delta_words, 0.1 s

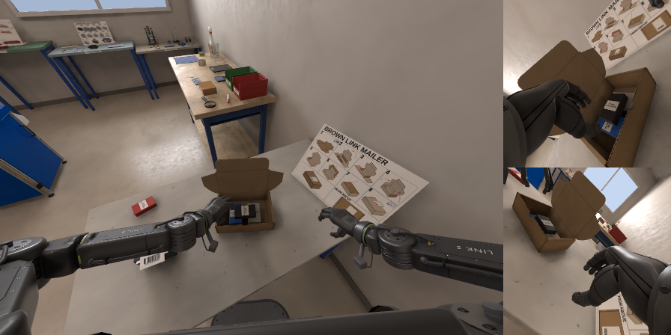R 256 553 238, -12 97 21, -48 -24 84, 44, tips 13 11 105, 18 67 105, 3 68 105, -10 68 102, -23 70 92. L -89 562 290, 18 94 29, -50 34 -80, 39, tips 12 -14 104, 17 -65 105, 4 -66 105, -11 -66 102, -23 -68 92. Base. Camera 701, 0 74 68, 100 0 0

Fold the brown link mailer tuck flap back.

R left 18 up 14 away 9 tipaway 2 tipleft 2 open 1t500501500i500500500m500500500r500500500l500501500 L right 16 down 15 away 15 tipnear 3 cw 5 tipleft 2 close 1t500499500i500501500m500500500r500502500l500502500 B500500500
